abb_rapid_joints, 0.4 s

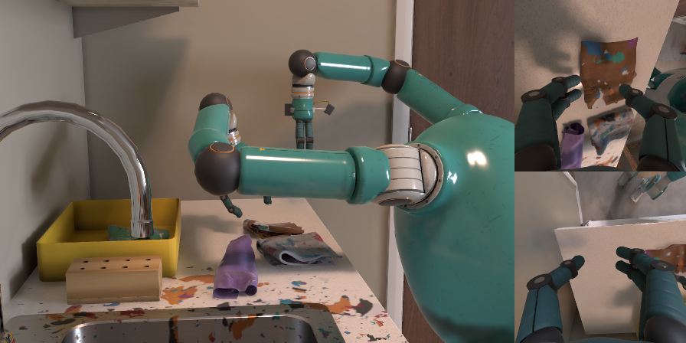R joints 137 52 -83 90 117 -95 -64, 488 -55 148, 0 0 -100, -68 74 0, 45, tips 0 -32 146, 12 31 146, -12 30 146. L joints 96 74 -48 103 -64 102 -77, 448 205 68, -24 -25 -94, -65 -68 34, 55, tips 0 37 146, 12 -36 146, -12 -36 147. Torso joints 395. Base. Camera -451 1310 412, 61 -77 -18, -78 -62 -1
T_ROB_R: MoveAbsJ [137.5,51.5,-82.7,89.8,116.5,-95.4,-63.8], vmax, fine, tool0;
T_ROB_R: g_MoveTo 45.2;
T_ROB_R: Set_thumb [0.0,-31.8,145.6];
T_ROB_R: Set_index [11.5,30.7,146.4];
T_ROB_R: Set_middle [-11.5,30.4,146.4];
T_ROB_L: MoveAbsJ [96.0,73.9,-48.2,102.5,-63.7,102.0,-76.8], vmax, fine, tool0;
T_ROB_L: g_MoveTo 55.2;
T_ROB_L: Set_thumb [0.0,36.6,145.6];
T_ROB_L: Set_index [11.5,-35.9,146.3];
T_ROB_L: Set_middle [-11.5,-35.7,146.8];
Set_torso [395.1];
Set_base [0.0,0.0,0.0];

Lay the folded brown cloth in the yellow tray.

T_ROB_R: g_MoveTo 45.0;
T_ROB_R: Set_thumb [0.0,-31.9,145.5];
T_ROB_R: Set_index [11.5,30.8,146.3];
T_ROB_R: Set_middle [-11.5,30.5,146.3];
T_ROB_L: MoveAbsJ [95.4,74.1,-48.3,103.2,-64.5,101.4,-76.8], vmax, fine, tool0;
T_ROB_L: g_MoveTo 55.8;
T_ROB_L: Set_thumb [0.0,36.9,145.6];
T_ROB_L: Set_index [11.5,-35.5,146.4];
T_ROB_L: Set_middle [-11.5,-36.1,146.8];
